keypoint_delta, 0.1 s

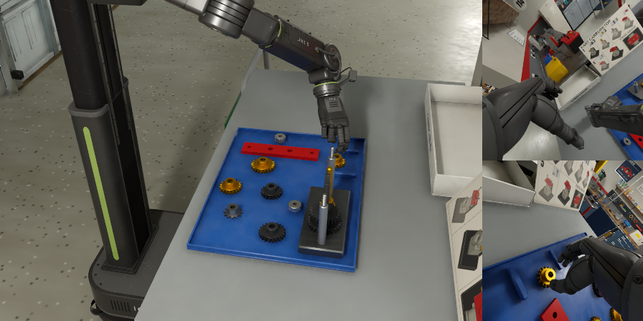R 202 733 1091, 0 100 -4, 20 -4 -98, 33, tips 13 16 105, 20 62 105, 6 62 105, -8 34 55, -18 33 50. L 123 311 1204, 0 100 0, -98 0 22, 81, tips 13 10 103, 18 -89 104, 3 -90 105, -11 -90 102, -24 -88 86. Base. Camera 797, -2 58 82, 100 4 0

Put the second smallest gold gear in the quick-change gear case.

R500504499500501504502500495t500500501i500500500m500500500r500500499l500499499 L499500499 B500500500
